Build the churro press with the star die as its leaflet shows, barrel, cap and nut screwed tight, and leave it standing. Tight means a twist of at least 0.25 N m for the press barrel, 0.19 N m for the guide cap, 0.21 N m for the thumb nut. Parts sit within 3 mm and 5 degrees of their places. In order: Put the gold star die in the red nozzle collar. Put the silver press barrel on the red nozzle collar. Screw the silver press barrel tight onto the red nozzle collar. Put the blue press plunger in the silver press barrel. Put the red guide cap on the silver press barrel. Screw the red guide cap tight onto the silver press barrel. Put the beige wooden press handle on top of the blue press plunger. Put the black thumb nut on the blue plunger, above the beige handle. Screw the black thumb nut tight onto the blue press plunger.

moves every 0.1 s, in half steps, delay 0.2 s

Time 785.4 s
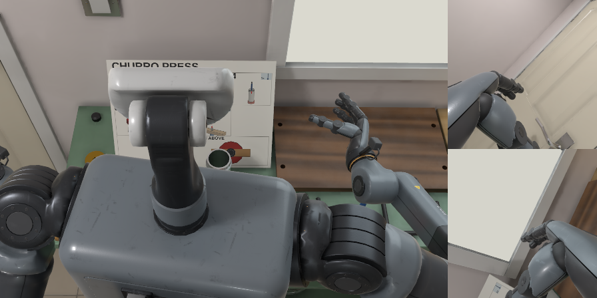C556 R563735438428499569566530569096t517487622i529606624m506607625r482607621e608698312 L358730424477506597597513522096t517513622i529394624m506393625r482393621e413718298

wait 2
Lr501511502
Lr504542495
Lr505563468
Lr504553450
Lr501526455
hold
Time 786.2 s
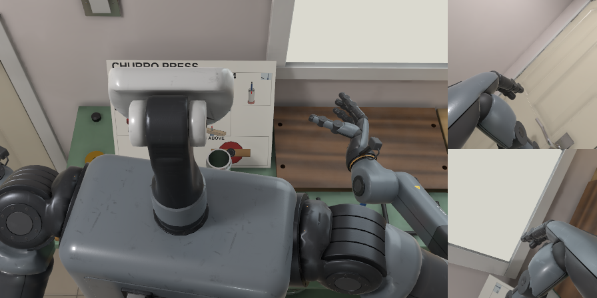C556 R563735438428499569566530569096t517487622i529606624m506607625r482607621e608698312 L358730424477506597597513522096t517513622i529394624m506393625r487447605e413718298

Lr500501493
Lr500499495
hold
Rr501490501
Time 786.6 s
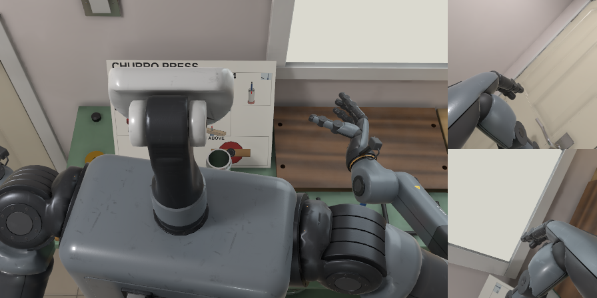C556 R563735438428499569566530569096t517487622i529606624m506607625r482607621e608698312 L358730424477506597597513522096t517513622i529394624m506393625r487461570e413718298

Rr504458495
Rr505437468
Rr504447448
Rr501475453
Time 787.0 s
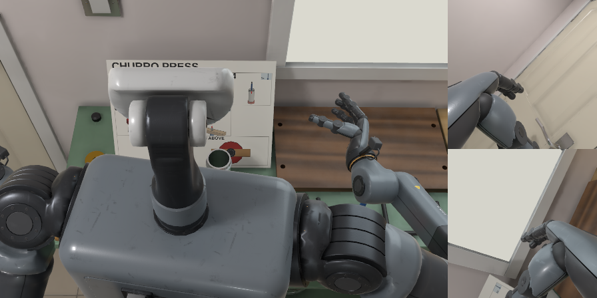C556 R563735438428499569566530569096t517487622i529606624m506607625r484580621e608698312 L358730424477506597597513522096t517513622i529394624m506393625r487459567e413718298

hold
Rr500500492
Rr500500497
L504498504500502500500
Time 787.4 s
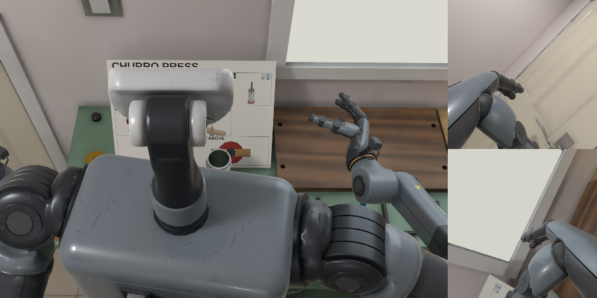C556 R563735438428499569566530569096t517487622i529606624m506607625r487540569e608698312 L358730424477506597597513522096t517513622i529394624m506393625r487459567e413718298

L516492520504508500500
L536480546508520502500
L565466573512536504500
L595454597516550504500
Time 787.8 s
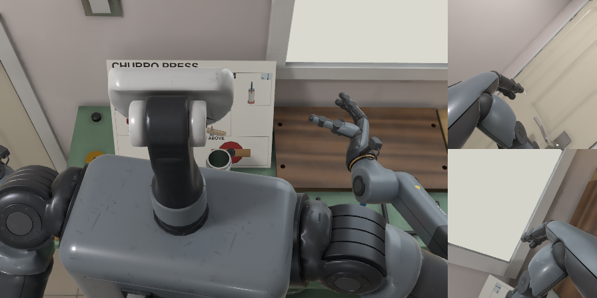C556 R563735438428499569566530569096t517487622i529606624m506607625r487540567e608698312 L361728427481504598598513518096t517513622i529394623m506393625r487459567e411719300

L625442609518562506500e469516554
L655432608520574510500e465516564
L681424598520582512500e457510574
L701426578514590514500e453502582
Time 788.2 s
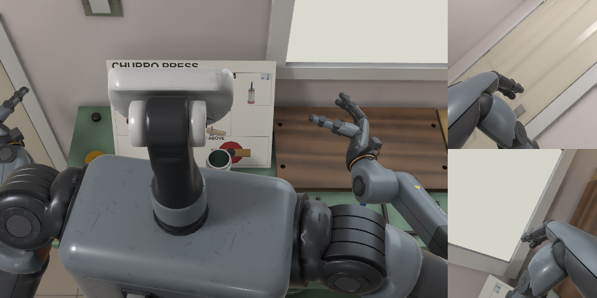C556 R563735438428499569566530569096t517487622i529606624m506607625r487540567e608698312 L385717448522492597596517480096t517513622i529394623m506393625r487459567e404722311

L711434552508596520500e451496590
L708448522504596526500e453490594
L694466496498592534500e455482596
L670486476490586542500e457474596
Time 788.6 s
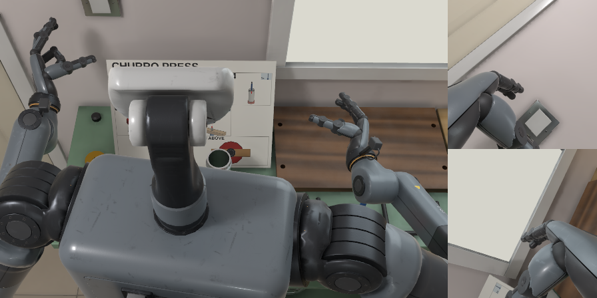C556 R563735438428499569566530569096t517487622i529606624m506607625r487540567e608698312 L431702462579491561560532427096t517513622i529394623m506393625r487459567e394722330

L640504463484578548500e461466592
L606520455482568550500e467460586
L570530455483556552500e471458576
L540534462481546552500e475456568
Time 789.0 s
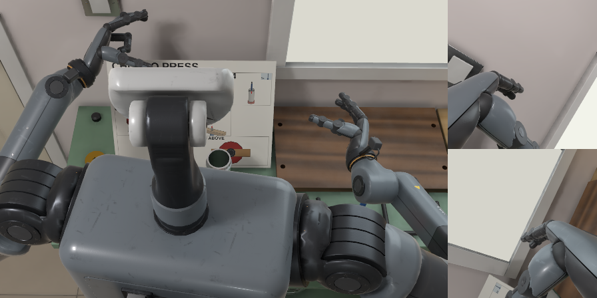C556 R563735438428499569566530569096t517487622i529606624m506607625r487540567e608698312 L466702454597522504496534406096t517513622i529394623m506393625r487459567e386715350

L516532470482534550500e481458558
L502526478486524544500e484462546
L494520484488516536500e488470536
L492514490492510526500e492478524
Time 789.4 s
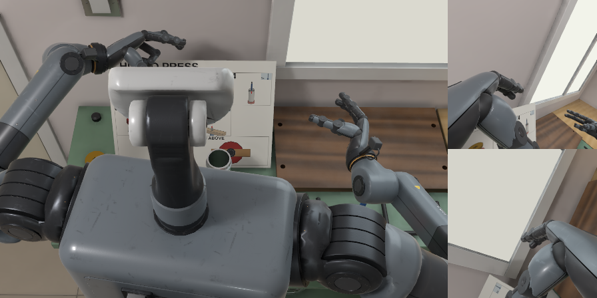C556 R563735438428499569566530569096t517487622i529606624m506607625r487540567e608698312 L473710446579554471459512410096t517513622i529394623m506393625r487459567e381707362

L494508494496506514500
hold
L498500500500500502500
hold
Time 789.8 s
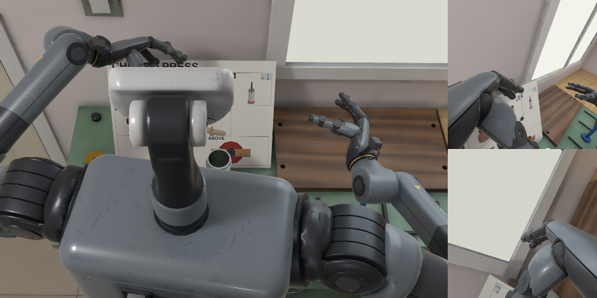C556 R563735438428499569566530569096t517487622i529606624m506607625r487540567e608698312 L471713443567564463452500412096t517513622i529394623m506393625r487459567e380704365

hold
hold
R500498500500500502500
R500494500500502508500
R500488502498504514500
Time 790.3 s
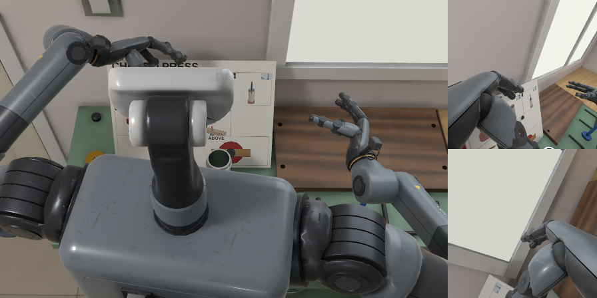C556 R563735438428499569566531569096t517487622i529606624m506607625r487540567e608698312 L471713443567564463452500412096t517513622i529394623m506393625r487459567e380703366

R502484504498504522500
R502478504498506530500e502496502
R504474506496510538500e500498500
R508472506494510546500
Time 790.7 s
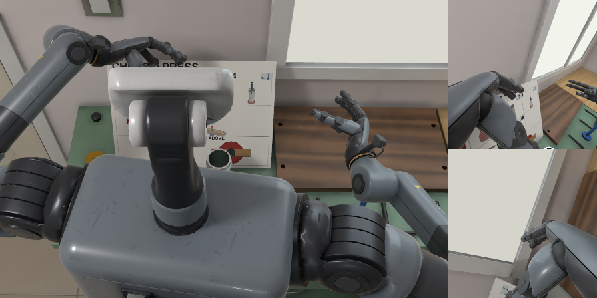C556 R563731439431488572562542566096t517487622i529606623m506607625r487540567e608698312 L471713443567564463452500412096t517513622i529394623m506393625r487459567e380703366

R510468506495512552500
R514466508495514560500e498504496
R518468508493516566500e502498500
R522470508493518572500e502496500
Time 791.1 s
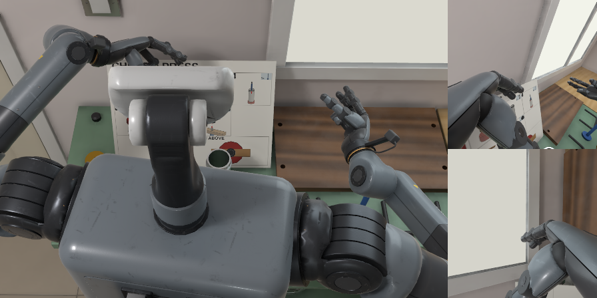C556 R566724440447468579546567558096t517487622i529606623m506607625r487540567e607698311 L471714443567564463452500412096t517513622i529394623m506393625r487459567e380703365

R526474508491518578500e500498498
R532480508491520582500e502498498
R536486506489522584500e502498500
R540494506489526588500e500500500
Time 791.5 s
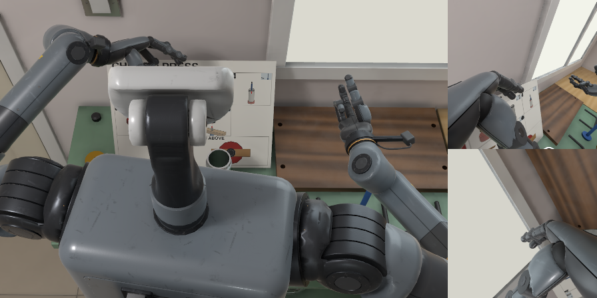C556 R573718443483453587507587548096t517487622i529606623m506607625r487540567e608697311 L471714444567564463452500412096t517513622i529394623m506393625r487459567e380703365

R542500506489528590500e500498502
R542508506487530592500e502498502
R542518504485532590500e502498502
R540526500485534590500e502496504
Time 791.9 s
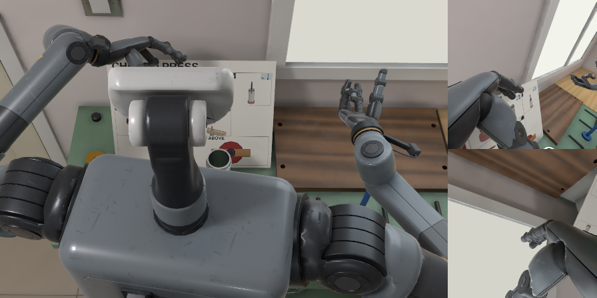C556 R584718444530467590457579543096t517487622i529606623m506607625r487540567e608696311 L471713443567564463452500412096t517513622i529394623m506393625r487459567e380703366

R538530498485534590500
R532534496483536588500
R526536494481538586500
R520536494481538584500
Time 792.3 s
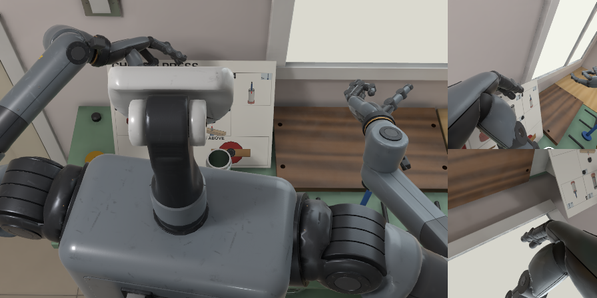C556 R593726444561511579426544551096t517487622i529606623m506607625r487540567e609696312 L471713443567564463452500412096t517513622i529394623m506393625r487459567e380703365

R514536492481538580500
R510532490479538576500e504498510
R504528490477536574500e504496512
R498522490477534570500e504494512
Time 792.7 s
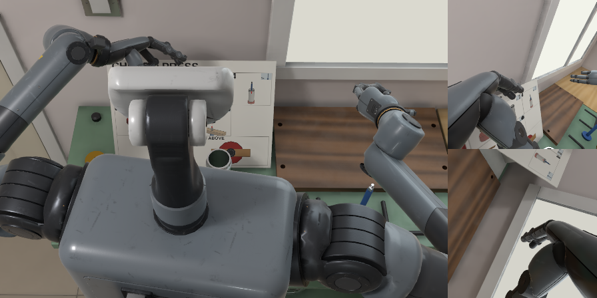C556 R597736441558560555428507569096t517487622i529606623m506607625r487540567e610695314 L471714444567564463452500412096t517513622i529394623m506393625r487459567e380703365

R492516490477532568500e504494512
R484508490477530566500e504494512
R476498492477528562500e504494514
R468492490477524560500e504494514
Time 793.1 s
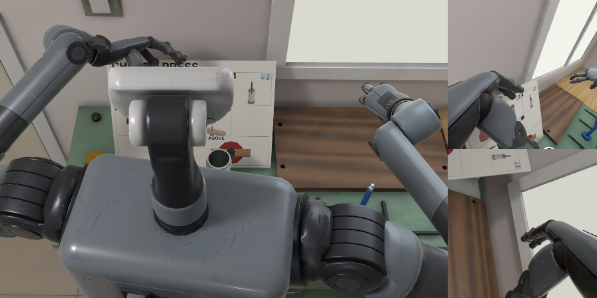C556 R594740438528591530449488585096t517487622i529606623m506607625r487540567e610694317 L471713444567564463452500412096t517513622i529394623m506393625r487459567e380703365

R462484490477520560500
R460478492479516556500
R458472492479514554500e504494512
R454466490479510552500e504492510
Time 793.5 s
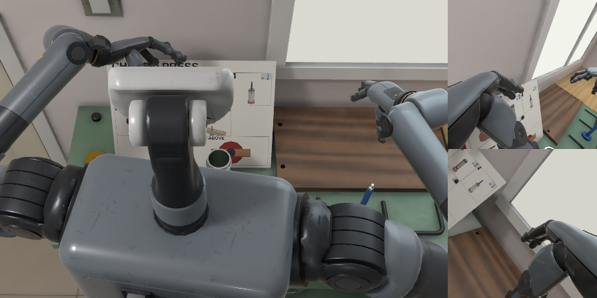C556 R585737436489599511469486594096t517487622i529606623m506607625r487540567e611693319 L471713443567564463452500412096t517513622i529394623m506393625r487459567e380703365

R454462490480508548500e504492510
R456458492482506544500e504492508
R460458490484504540500e502496508
R464456490484502536500e500500508
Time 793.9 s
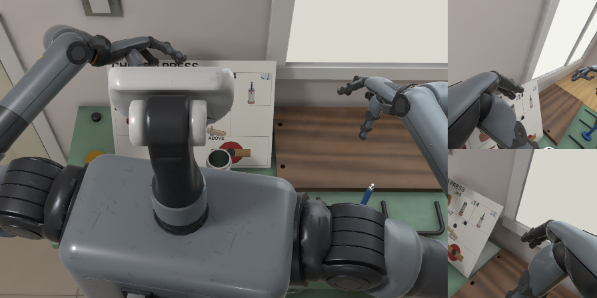C556 R574729433454589498480491598096t517487622i529606623m506607625r487540567e612691321 L471713443567564463452500412096t517513622i529394623m506393625r487459567e380703365

R466460490486500532500e500500508
R472462492488498528500e502496508
R476466494490498526500e502496506
R480470494492498520500e500500506
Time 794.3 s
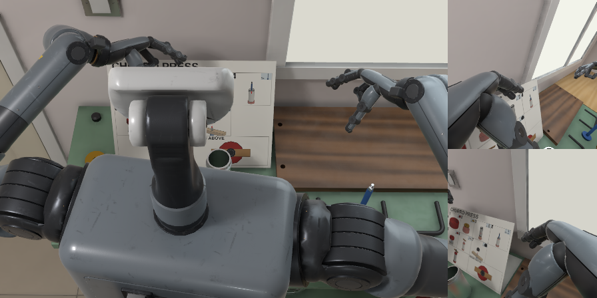C556 R565720431434575490482497598096t517487622i529606623m506607625r487540567e612690323 L471713443567564463452500412096t517513622i529394623m506393625r487459567e380703365

R486476494494500516500e500500502
R490482496496500512500e500498502
R494490496
R498496498498500502500
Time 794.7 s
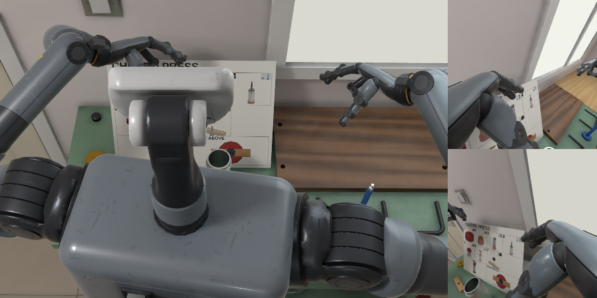C556 R562714429425565486481500598096t517487622i529606623m506607625r487540567e612690323 L471713444567564463452500412096t517513622i529394623m506393625r487459567e380703366

hold
hold
hold
R500508500e500510502 L500506500e500510500
R500522500e500524502 L500522498e500526500
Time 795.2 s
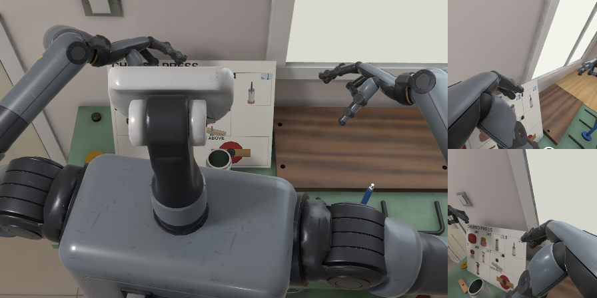C556 R562713429425564485481500598096t517487622i529606623m506607625r487540567e612690323 L471713444567564463452500412096t517513622i529394623m506393625r487459567e380703365

R498536500e500538500 L500536500e500538500
R500540500e500540500 L500540500e500540502
R500534500e500534500 L500532500e500534502
R500518500 L500518500e502520502
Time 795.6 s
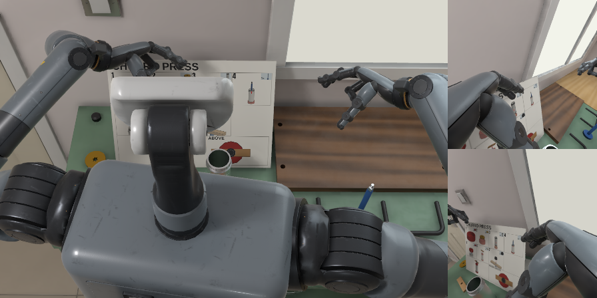C556 R561719429425564485481500598096t517487622i529606623m506607625r487540567e612697323 L471719443567564463452500412096t517513622i529394623m506393625r487459567e380710365

Le500504502
hold
hold
R500500500 L500500500
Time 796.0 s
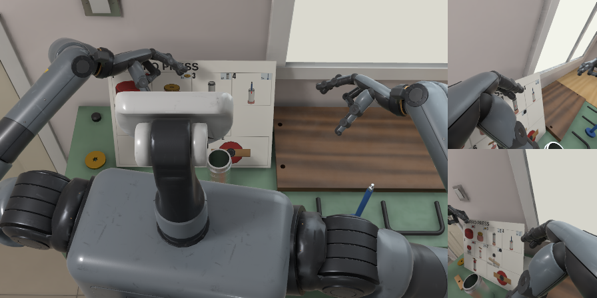C556 R561723429425564485481500598096t517487622i529606623m506607625r487540567e612699323 L471723444567564463452500412096t517513622i529394623m506393625r487459567e380712366

hold
B500500499
B500500496
B500500493
B500500489
B500500486
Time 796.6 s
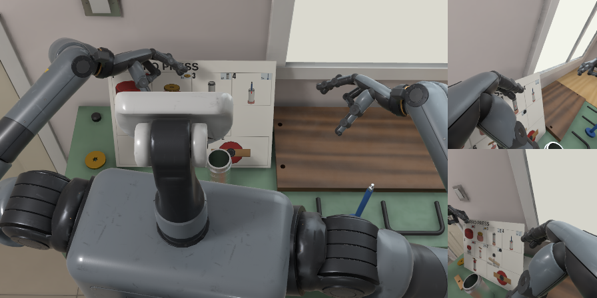C556 R562723429425564486482500598096t517487622i529606623m506607625r487540567e612699322 L472723444567564463451500413096t517513622i529394623m506393625r487459567e380712366

B500500484
B500500484
B500500484
B500500485
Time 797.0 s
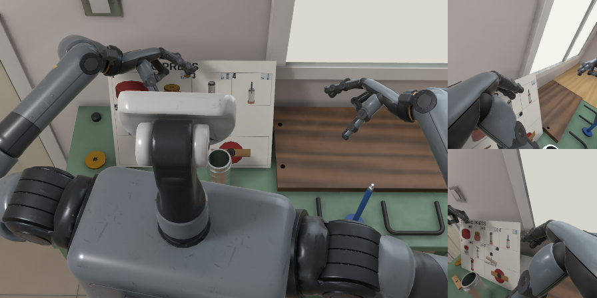C556 R567723426424564489486500599096t517487622i529606623m506607625r487540567e613699317 L477723444565564460448500415096t517513622i529394623m506393625r487459567e383712371

B500500486
B500500488
B500500490
B500500492
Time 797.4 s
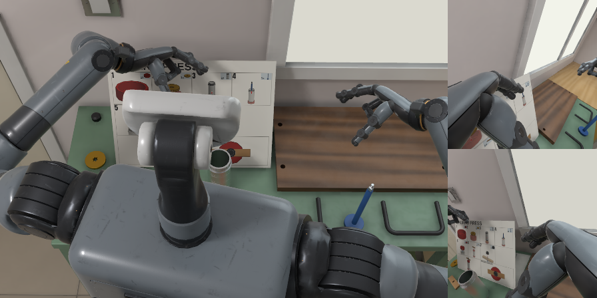C556 R572723422424564492490500600096t517487622i529606623m506607625r487540567e613699311 L483723444563564457444500417096t517513622i529394623m506393625r487459567e385712376

hold
hold
hold
B500500500
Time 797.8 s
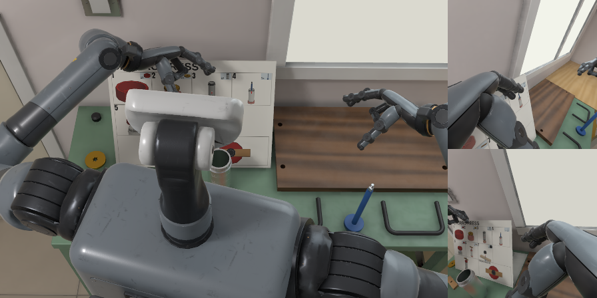C556 R574723420424564494492500600096t517487622i529606623m506607625r487540567e613699309 L486723444563564456442500418096t517513622i529394623m506393625r487459567e386712377

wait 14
B499500500
B492500500
B481500500
B475500500
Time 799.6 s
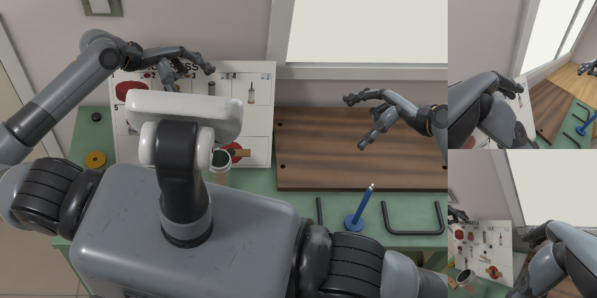C556 R574723420424564494492500600096t517487622i529606623m506607625r487540567e612699308 L486723444563564456442500418096t517513622i529394623m506393625r487459567e386712376

B480500500
B491500499
B498500493
B498500483
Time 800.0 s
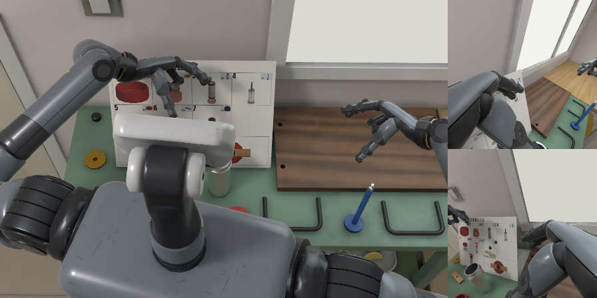C556 R571722410424564494492500600096t517487622i529606623m506607625r487540567e610699300 L483722434563564456442501418096t517513622i529394623m506393625r487459567e384712368

B495500472
R501496492 B493500463
R499492484 L499492484 B491500455
L500496492 B489501448
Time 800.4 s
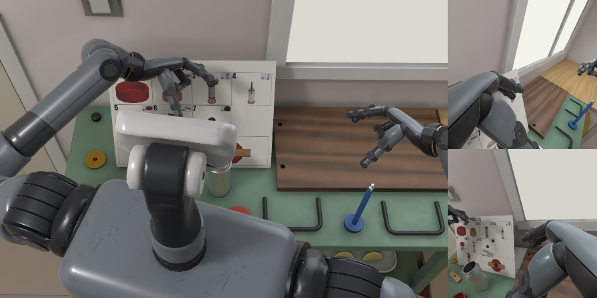C556 R577723406423564498498501600096t517487622i529606623m506607625r487540567e609699290 L491723436560564452438499422096t517513622i529394623m506393625r487459567e388712374

R502502501 L503502503 B488501441
B487501435
B486501430
L500498496 B485501425
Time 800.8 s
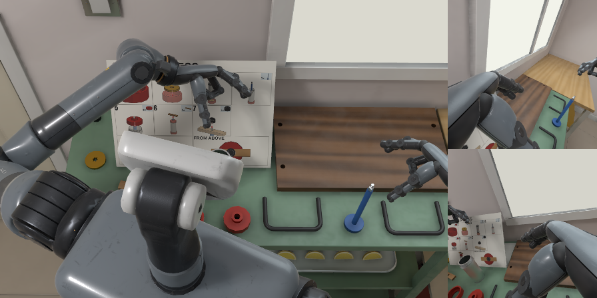C556 R591723384424564511515500599096t517487622i529606623m506607625r487540567e602699263 L510723427551564443426500433096t517513622i529394623m506393625r487459567e400713385

B484501422
R498498496 B484501420
B484501419
B483501418
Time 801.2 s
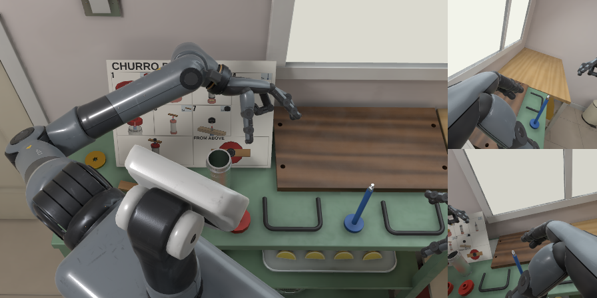C556 R603723351429564528537500593096t517487622i529606623m506607625r487540567e587699231 L535723411537564433412500452096t517513622i529394623m506393625r487459567e418713396

B483501419
B484501421
B485501425
B486501429
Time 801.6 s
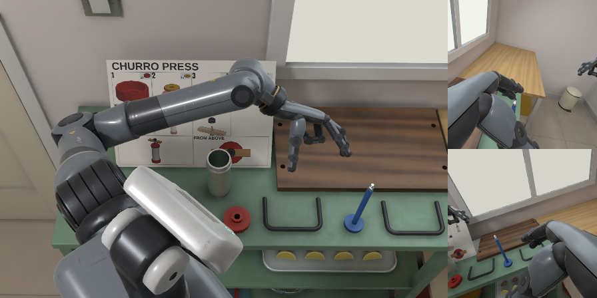C556 R608723315437564544558500581096t517487622i529606623m506607625r487540567e563699202 L556723390520564426403500474096t517513622i529394623m506393625r487459567e439713403

B487501435
B488501442
L499500502 B489501450
R499500502 B491501457
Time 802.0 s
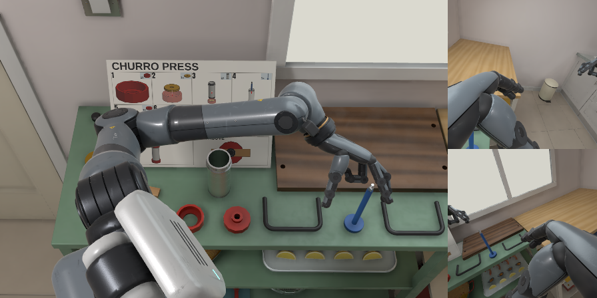C556 R605723283448564557574500567096t517487622i529606623m506607625r487540567e538699183 L570723367504564423400500495096t517513622i529394623m506393625r487459567e457713405

B493501465
L499500502 B495501474
R503500503 L500500504 B496501484
R502500505 B498501493
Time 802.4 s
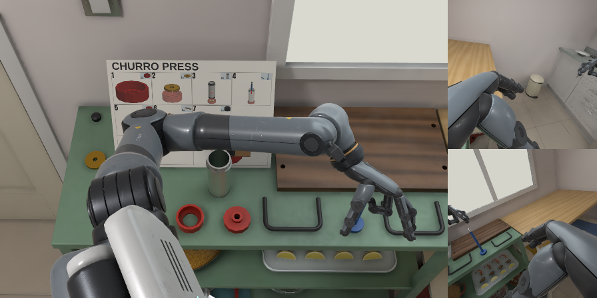C556 R599722265456564563582500558096t517487622i529606623m506607625r487540567e523699174 L575722353494564424400500508096t517513622i529394623m506393625r487459567e467712404

L498500504 B500500503
B500500512
B499500522
R499500502 L499500502 B499500532
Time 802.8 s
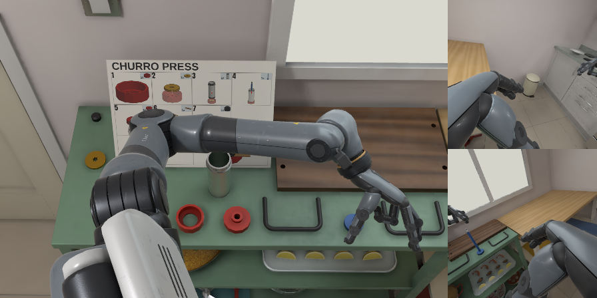C556 R599722263457564563582500557096t517487622i529606623m506607625r487540567e523699174 L575722351493564424400500509096t517513622i529394623m506393625r487459567e467712404

B499500542
R498500504 L498500504 B498500550
B498500556
B498500562
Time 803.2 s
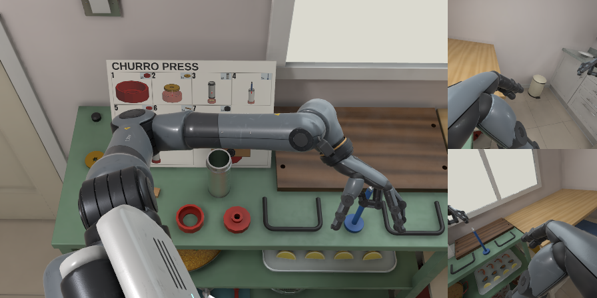C556 R600723277450564558576500565096t517487622i529606623m506607625r487540567e535699182 L567722363501564423400500499096t517513622i529394623m506393625r487459567e452712403

R499498502 B498500568
B497500574
L497500500 B497500578
B497500581
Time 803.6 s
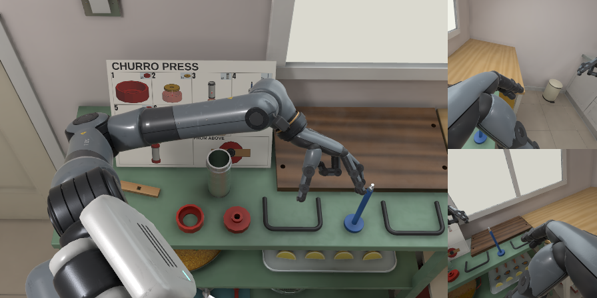C556 R598723304440564548562500578096t517487622i529606623m506607625r487540567e553699198 L550723381516564425402500479096t517513622i529394623m506393625r487459567e428712398

B497500582
R500500500 B497500582
B497500581
B497500579
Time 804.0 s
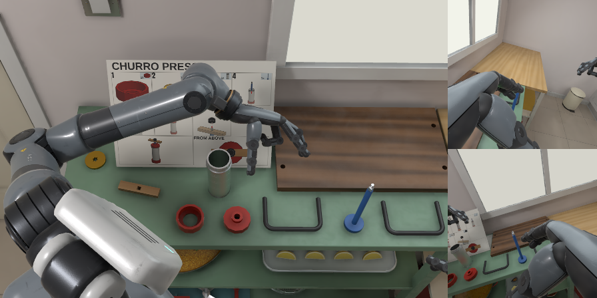C556 R588722335430564532542500591096t517487622i529606623m506607625r487540567e571699222 L523723399533564431410500457096t517513622i529394623m506393625r487459567e400712386

B497500575
B498500571
B498500565
B498500557
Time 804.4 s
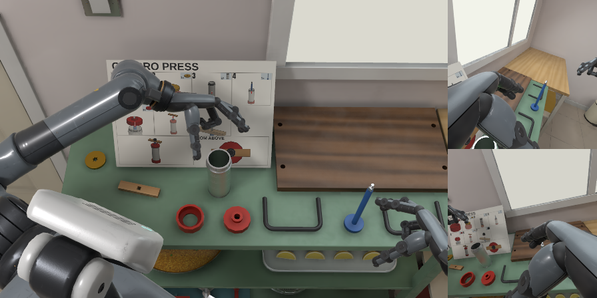C556 R572723362425564515519500598096t517487622i529606623m506607625r487540567e581699248 L494723409548564441423500437096t517513622i529394623m506393625r487459567e378712368

L502500499 B498500550
R501500498 B498500542
B498500533
R502500498 B499500524
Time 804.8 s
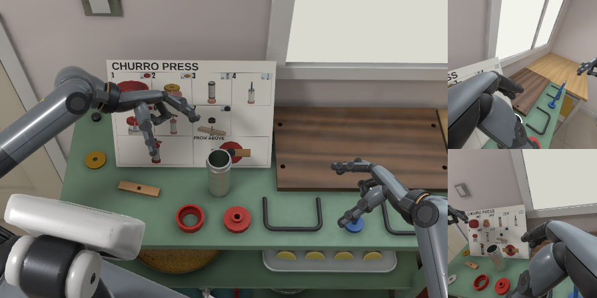C556 R557723379423564502503500600096t517487622i529606623m506607625r487540567e585699266 L472723412558564450434500425096t517513622i529394623m506393625r487459567e365712354

L502500500 B500500515
R504500497 L504500499
hold
hold
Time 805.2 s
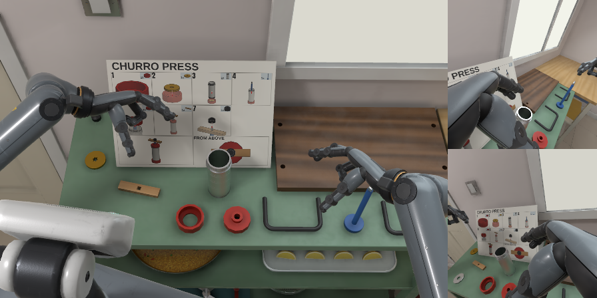C556 R550722385424564497496500600096t517487622i529606623m506607625r487540567e585699272 L463723412561564453439500420096t517513622i529394623m506393625r487459567e362712348

hold
hold
hold
L494500503t500499500m500501500
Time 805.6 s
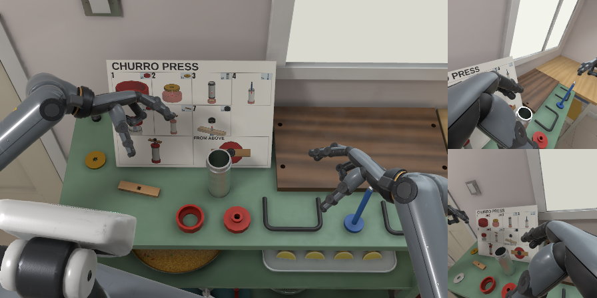C556 R551723384423564497496500600096t517487622i529606623m506607625r487540567e585699272 L464723412561564453439500421096t517513622i529394623m506393625r487459567e362712349

L472498517503498506500t500494502i499506501m500506500
L447498533508494511500t500489502i499511501m500512500
L423498547511492516500t500493502i499507501m500511500
L406496556513492520500t500496500i500505500m500505500
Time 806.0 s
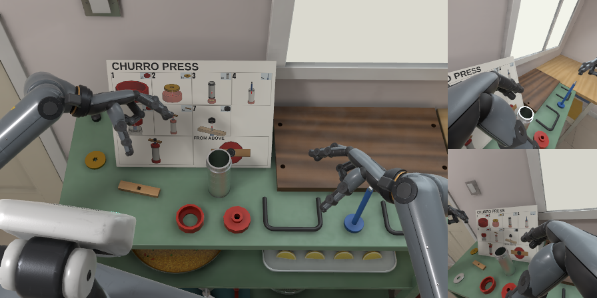C556 R551723384423564497496500600096t517487622i529606623m506607625r487540567e585699272 L460722414559567455440500420096t517510623i529398624m506396625r487459567e360710348

L400496559513492520500t500497499i500503500m500503500
L402498559513490520500
L404498558513490520500t500499500m500502500
L406504556514490522500t500499500
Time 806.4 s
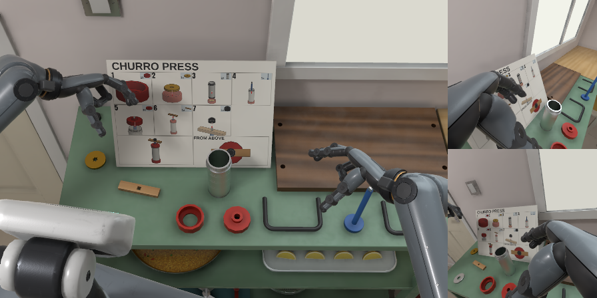C556 R551722384423564497496500600096t517487622i529606623m506607625r487540567e585699272 L439723427552578466446499416080t517502624i528406625m506405625r487459567e355704348

L413526553514490524500
L427554546515488528500
L450584530515488528500
L476606514512488526500
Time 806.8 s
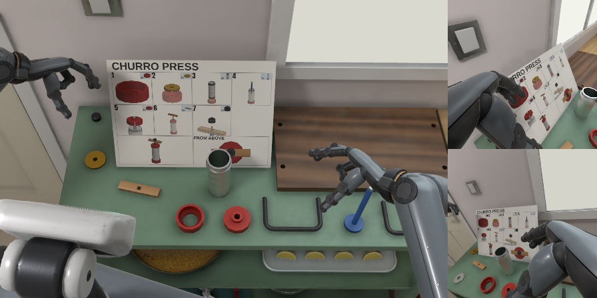C556 R551722384423564497496500600096t517487622i529606623m506607625r487540567e585699272 L419727439540589478453499412078t517501624i528406625m506406625r487459567e353700347

L494616503510490525500
L504616497510490525500
L507620495510490525500
L507620495512490522500
